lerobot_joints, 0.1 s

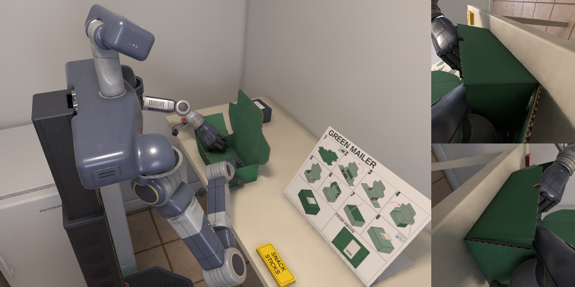R joints 44 38 -100 113 15 -52 -30, 433 29 28, 69 -2 -72, 3 100 0, 27, tips 15 26 124, 21 68 125, 4 68 125, -13 69 122, -28 70 109. L joints 92 65 -109 107 99 -37 -112, 450 242 24, 71 -2 -70, 7 100 4, 0, tips 14 -39 124, 21 -52 126, 3 -50 124, -12 -48 122, -28 -49 110. Torso joints 625. Base. Camera -25 -803 881, 32 74 -59, 92 -38 2
{"right_j1.pos": 44.1, "right_j2.pos": 37.8, "right_j3.pos": -100.0, "right_j4.pos": 112.9, "right_j5.pos": 15.1, "right_j6.pos": -51.8, "right_j7.pos": -29.9, "right_grip.pos": 28, "right_thumb_x.pos": 14.9, "right_thumb_y.pos": 25.9, "right_thumb_z.pos": 124.3, "right_index_x.pos": 20.9, "right_index_y.pos": 68.0, "right_index_z.pos": 125.4, "right_middle_x.pos": 3.8, "right_middle_y.pos": 68.1, "right_middle_z.pos": 125.3, "right_ring_x.pos": -12.5, "right_ring_y.pos": 68.7, "right_ring_z.pos": 121.7, "right_little_x.pos": -28.0, "right_little_y.pos": 70.1, "right_little_z.pos": 109.0, "left_j1.pos": 92.1, "left_j2.pos": 64.5, "left_j3.pos": -109.0, "left_j4.pos": 106.7, "left_j5.pos": 99.3, "left_j6.pos": -37.1, "left_j7.pos": -111.8, "left_grip.pos": 0, "left_thumb_x.pos": 14.0, "left_thumb_y.pos": -39.3, "left_thumb_z.pos": 123.7, "left_index_x.pos": 21.0, "left_index_y.pos": -51.6, "left_index_z.pos": 126.0, "left_middle_x.pos": 3.5, "left_middle_y.pos": -49.7, "left_middle_z.pos": 123.5, "left_ring_x.pos": -12.2, "left_ring_y.pos": -48.0, "left_ring_z.pos": 121.5, "left_little_x.pos": -28.1, "left_little_y.pos": -48.7, "left_little_z.pos": 109.6, "t1.pos": 624.6, "forward.pos": 0.0, "left.pos": 0.0, "turn_left.pos": 0.0}

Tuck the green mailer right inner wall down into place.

{"right_j1.pos": 44.9, "right_j2.pos": 37.6, "right_j3.pos": -100.9, "right_j4.pos": 112.8, "right_j5.pos": 14.3, "right_j6.pos": -50.6, "right_j7.pos": -30.2, "right_grip.pos": 27, "right_thumb_x.pos": 15.2, "right_thumb_y.pos": 25.4, "right_thumb_z.pos": 124.5, "right_index_x.pos": 21.1, "right_index_y.pos": 65.1, "right_index_z.pos": 125.0, "right_middle_x.pos": 4.2, "right_middle_y.pos": 67.4, "right_middle_z.pos": 124.8, "right_ring_x.pos": -12.6, "right_ring_y.pos": 68.9, "right_ring_z.pos": 121.7, "right_little_x.pos": -28.0, "right_little_y.pos": 70.3, "right_little_z.pos": 109.0, "left_j1.pos": 95.1, "left_j2.pos": 61.0, "left_j3.pos": -110.6, "left_j4.pos": 106.1, "left_j5.pos": 100.3, "left_j6.pos": -35.1, "left_j7.pos": -119.9, "left_grip.pos": 0, "left_thumb_x.pos": 17.4, "left_thumb_y.pos": -75.4, "left_thumb_z.pos": 103.6, "left_index_x.pos": 18.2, "left_index_y.pos": -23.7, "left_index_z.pos": 111.1, "left_middle_x.pos": 4.9, "left_middle_y.pos": -39.4, "left_middle_z.pos": 118.1, "left_ring_x.pos": -11.5, "left_ring_y.pos": -43.6, "left_ring_z.pos": 119.2, "left_little_x.pos": -28.0, "left_little_y.pos": -48.7, "left_little_z.pos": 109.6, "t1.pos": 624.1, "forward.pos": 0.0, "left.pos": 0.0, "turn_left.pos": 0.0}
